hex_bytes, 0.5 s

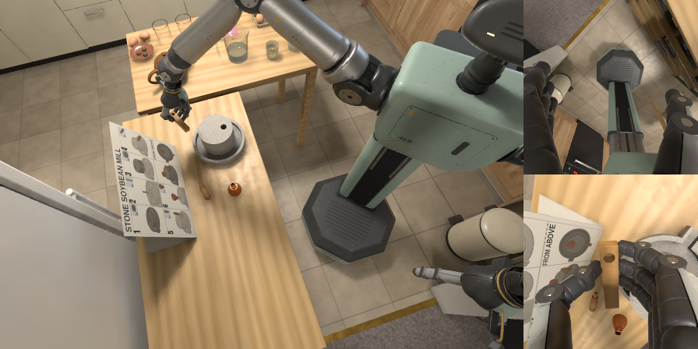R -357 871 636, -24 97 -4, 66 19 73, 15, tips 0 -18 144, 23 15 146, 0 15 146, -23 14 146. L 379 646 19, 0 100 0, -88 0 48, 126, tips 0 76 145, 23 -74 147, 0 -74 147, -23 -74 147. Base. Camera 1065, -3 91 41, 100 4 0

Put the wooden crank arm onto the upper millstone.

7757418AC780742382FF1800800800800800800800800800800800800800800800800800800000800800800800800800800800800800800800800800800
